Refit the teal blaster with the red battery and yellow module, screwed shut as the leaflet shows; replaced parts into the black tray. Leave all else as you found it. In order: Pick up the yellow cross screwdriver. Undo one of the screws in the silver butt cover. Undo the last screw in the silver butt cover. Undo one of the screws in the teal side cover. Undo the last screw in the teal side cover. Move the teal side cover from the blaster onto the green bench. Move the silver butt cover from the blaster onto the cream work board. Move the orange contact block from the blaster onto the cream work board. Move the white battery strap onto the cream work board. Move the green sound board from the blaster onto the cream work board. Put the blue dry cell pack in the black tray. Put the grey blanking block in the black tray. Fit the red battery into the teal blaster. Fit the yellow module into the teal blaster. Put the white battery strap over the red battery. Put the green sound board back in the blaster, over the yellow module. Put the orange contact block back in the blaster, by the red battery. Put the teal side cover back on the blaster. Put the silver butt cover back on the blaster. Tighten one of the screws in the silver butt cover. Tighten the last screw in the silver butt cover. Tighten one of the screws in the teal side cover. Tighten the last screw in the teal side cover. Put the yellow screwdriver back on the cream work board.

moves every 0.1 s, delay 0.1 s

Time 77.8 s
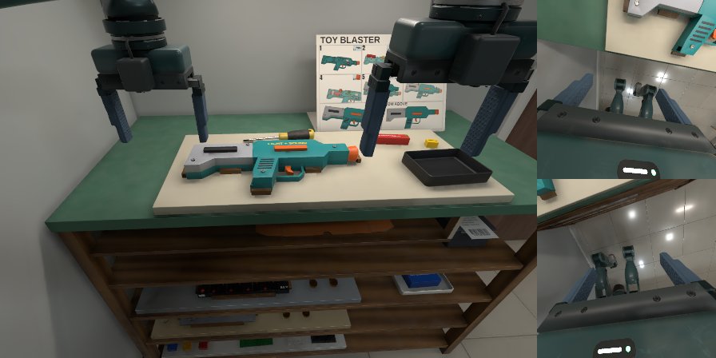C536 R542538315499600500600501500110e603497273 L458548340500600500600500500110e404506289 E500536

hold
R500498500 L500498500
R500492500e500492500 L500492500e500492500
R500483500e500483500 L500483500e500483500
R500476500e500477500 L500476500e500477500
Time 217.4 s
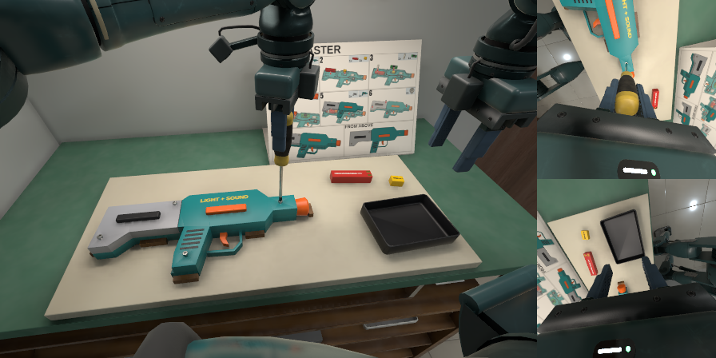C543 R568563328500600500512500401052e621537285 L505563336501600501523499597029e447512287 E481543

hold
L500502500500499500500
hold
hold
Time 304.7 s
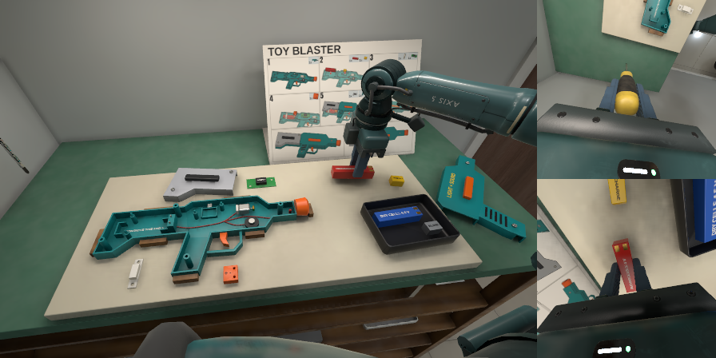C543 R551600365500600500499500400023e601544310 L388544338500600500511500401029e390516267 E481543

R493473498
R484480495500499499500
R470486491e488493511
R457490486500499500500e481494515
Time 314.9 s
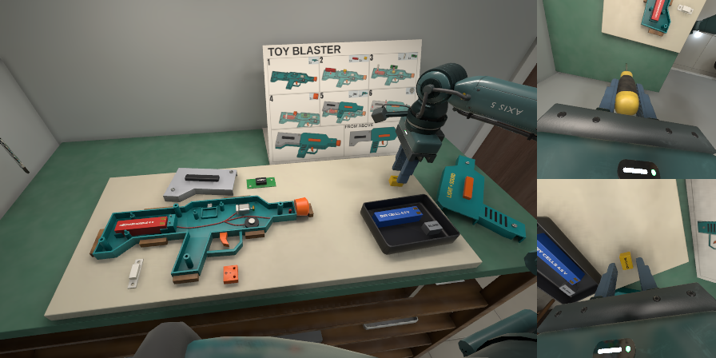C543 R576603362500600500512500599034e613544297 L388544338500600500511500401029e390516267 E481543

R500508500
R500507500
R500506500
hold
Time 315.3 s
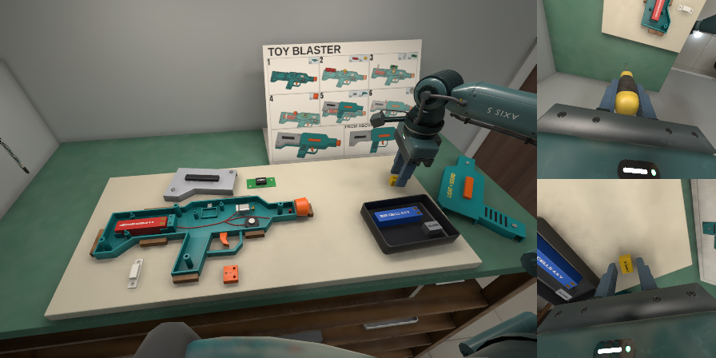C543 R576606362500600500512500599034e613544298 L388544338500600500511500401029e390516267 E481543

hold
hold
R500500500501500500466
hold
hold
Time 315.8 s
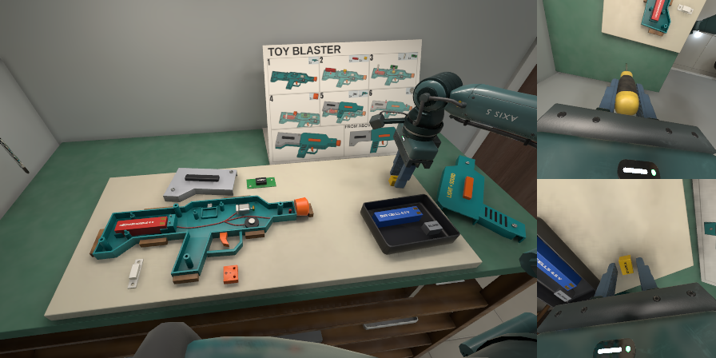C543 R576607362500600500512500599034e613545297 L388544338500600500511500401029e390516267 E481543

hold
hold
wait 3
R500496500
R500492500
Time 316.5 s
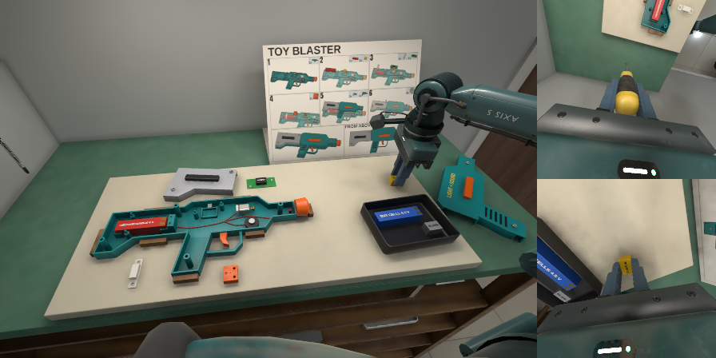C543 R576607362500600501512499599019e613545297 L388544338500600500511500401029e390516267 E481543

R500487500
R500482500e500493502
R500475501
R499471500
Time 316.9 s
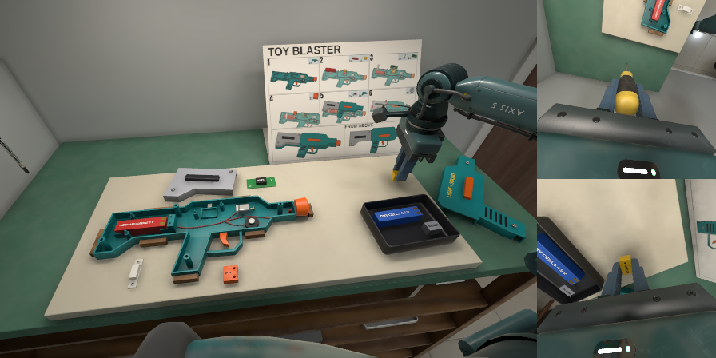C543 R576600362500600501512499599019e613542297 L388544338500600500511500401029e390516267 E481543

R493474498499494500500
R485480497499487500500
R471486494499475500500
R460490491499464500500
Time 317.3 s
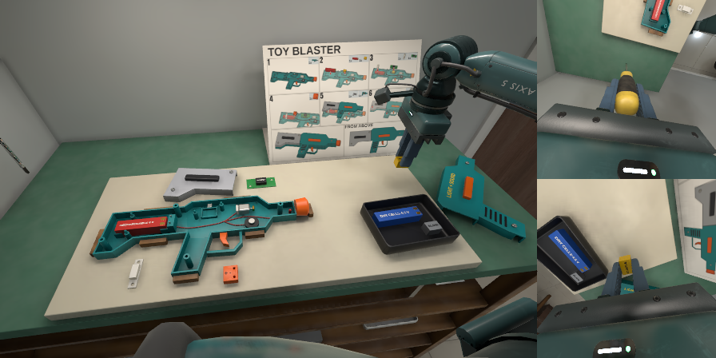C543 R571590361500600500499500600019e612541299 L388544338500600500511500401029e390516267 E481543

R451493490500456500500
R446496489500452500500
R444499488499451501500e477499524
R444500487499450501500e474498525
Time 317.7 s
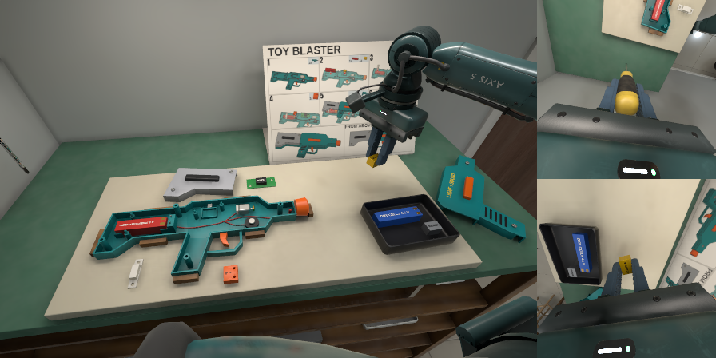C543 R550588357501600500439501579019e604541308 L388544338500600500511500401029e390516267 E481543

R444500487500450501500e471499525
R444500488500450501500e468500525
R444500488500450501500e465500524
R445500488500451501500e462500523
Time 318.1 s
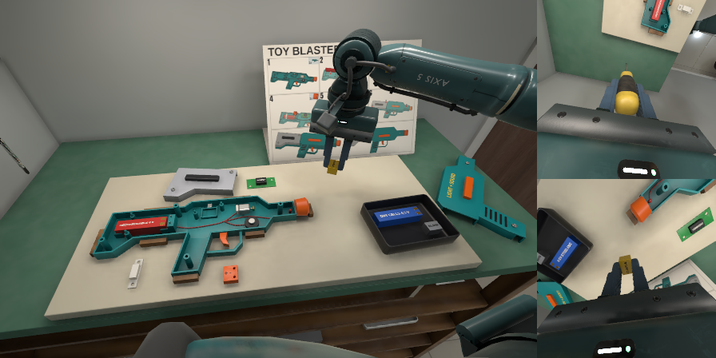C543 R526588352500600499401501517019e590540319 L388544338500600500511500401029e390516267 E481543

R445501488500451501500e460500520
R444501488500450501500
R444502488500450501500
R445502488500450501500
